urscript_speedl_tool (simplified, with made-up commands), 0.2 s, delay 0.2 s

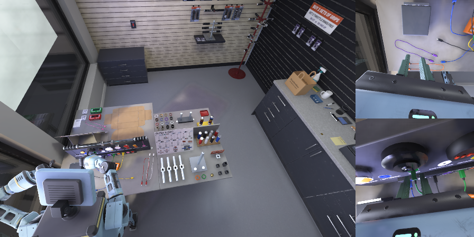R -815 1498 565, -10 79 60, 99 0 16, 26. L -981 1395 335, 1 100 8, 100 -1 -4, 26. Base. Camera 1642, 3 82 57, 100 -3 0

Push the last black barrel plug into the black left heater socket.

right: speedl(in_tool([-0.049, 0.182, -0.141, 0.06, -0.26, -0.06]), a=5)
right: rq_move(195)
left: speedl(in_tool([0.000, 0.000, 0.000, 0.00, 0.00, 0.00]), a=5)
left: rq_move(195)
set_base([0.000, 0.000, 0.00])
